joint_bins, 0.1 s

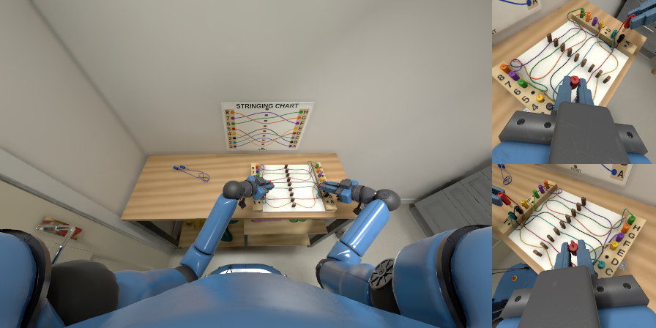R joints 46 6 105 57 -102 -73, 476 -364 939, 59 57 -57, 70 -71 1, 15. L joints -29 1 111 26 -64 -30, 481 -112 938, 43 -69 -58, -85 -52 -1, 14. Torso joints 679. Base. Camera 104 0 1597, 61 -1 -80, -1 -100 0

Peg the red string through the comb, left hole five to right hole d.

123 141 103 128 123 110 0 136 140 107 145 123 104 0 128 128 128 128
